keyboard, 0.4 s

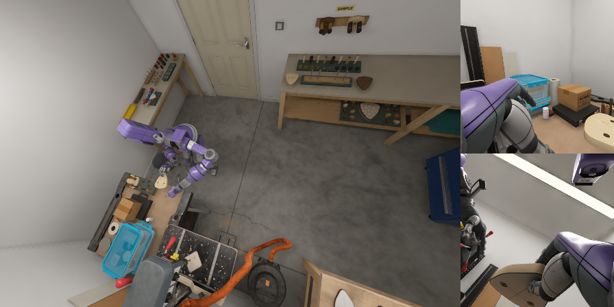R -947 1359 404, -15 -3 -99, 1 -100 3, 13, tips 14 29 124, 19 57 125, 4 57 125, -12 57 121. L -805 1287 233, -65 76 8, 52 37 77, 56, tips 15 2 125, 15 -95 125, 6 -43 75, -10 -40 66. Base. Camera 1553, -20 90 38, 98 21 0

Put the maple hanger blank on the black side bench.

R> a3 f74 s20 e1 x13 index 1 6 4 middle 0 -1 -1 L> a34 f80 s3 x1
